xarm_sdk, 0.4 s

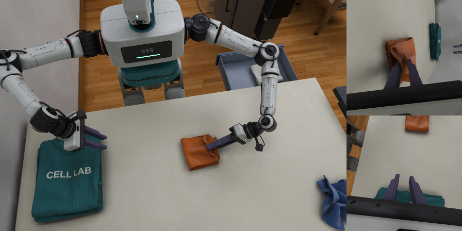R 457 -229 991, 1 42 -91, 100 -1 0, 30. L 506 209 844, 4 -84 -53, 0 -53 85, 20. Base. Camera 843 -6 1871, -45 7 -89, 18 98 -2
right.set_servo_cartesian([457.2, -229.0, 991.1, 179.8, -25.0, 89.3])
right.set_gripper_position(201)
left.set_servo_cartesian([506.4, 209.4, 843.6, 122.3, -1.3, 2.2])
left.set_gripper_position(136)
base.move(0.0, 0.0, 0.0)

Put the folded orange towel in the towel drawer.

left.set_servo_cartesian([507.2, 212.9, 843.5, 122.2, -1.3, 2.2])
